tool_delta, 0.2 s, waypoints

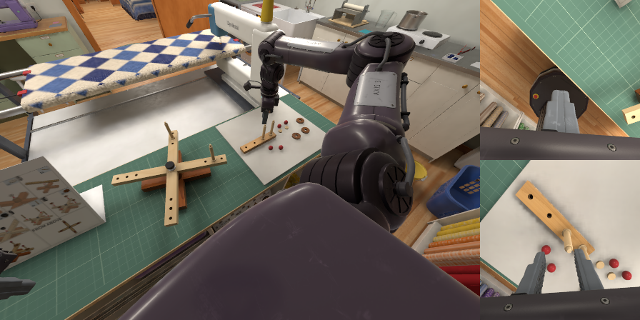R 113 483 584, -1 100 -1, 9 1 100, 36. L -420 394 -19, 0 100 0, 27 0 96, 0. Base. Head -44 54. Camera 657, 0 81 58, 100 0 0

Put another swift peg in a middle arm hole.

R487513504499500500500 B500500500
